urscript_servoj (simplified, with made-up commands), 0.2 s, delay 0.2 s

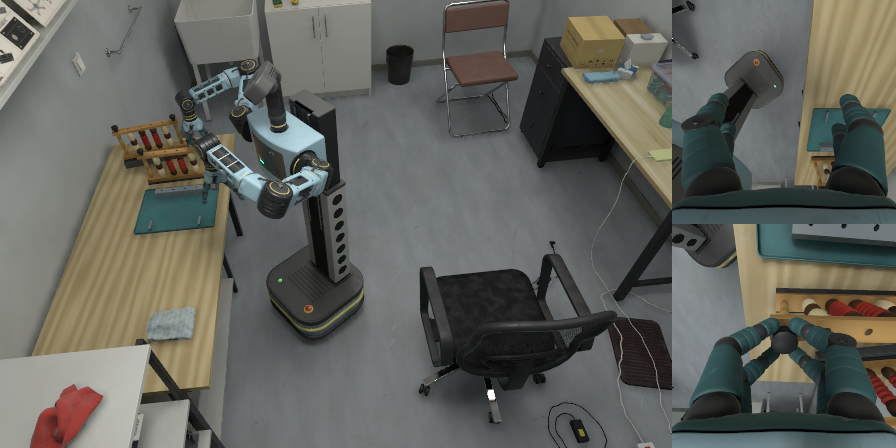R joints 75 139 -81 129 -82 82 -157, 186 -514 968, 0 0 -100, 85 -53 0, 9, tips 19 -12 131, 19 13 132, -19 13 131, -19 -13 131. L joints 114 27 -82 109 -63 100 50, 349 36 1126, 0 0 -100, 81 -59 0, 112, tips 19 66 131, 19 -66 131, -19 -66 131, -19 66 131. Torso joints 685. Base. Camera 784 1250 2262, -41 -54 -74, -76 65 -5
right: servoj([1.3048, 2.4210, -1.4094, 2.2576, -1.4247, 1.4298, -2.7409])
right: rq_move(235)
right: set_thumb([0.019, -0.012, 0.131])
right: set_index([0.019, 0.013, 0.132])
right: set_middle([-0.019, 0.013, 0.131])
right: set_ring([-0.019, -0.013, 0.131])
left: servoj([1.9953, 0.4651, -1.4351, 1.9046, -1.0992, 1.7375, 0.8776])
left: rq_move(0)
left: set_thumb([0.019, 0.066, 0.131])
left: set_index([0.019, -0.066, 0.131])
left: set_middle([-0.019, -0.066, 0.131])
left: set_ring([-0.019, 0.066, 0.131])
set_torso([0.685])
set_base([0.000, 0.000, 0.0000])

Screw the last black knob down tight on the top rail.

right: servoj([1.2694, 2.4223, -1.3988, 2.2543, -1.4127, 1.4028, -2.2850])
right: rq_move(255)
right: set_thumb([0.019, -0.007, 0.130])
right: set_index([0.019, 0.004, 0.129])
right: set_middle([-0.019, 0.005, 0.129])
right: set_ring([-0.019, -0.006, 0.129])
left: servoj([1.9954, 0.4622, -1.4357, 1.9015, -1.0995, 1.7378, 0.8771])
set_base([0.000, 0.000, 0.0001])
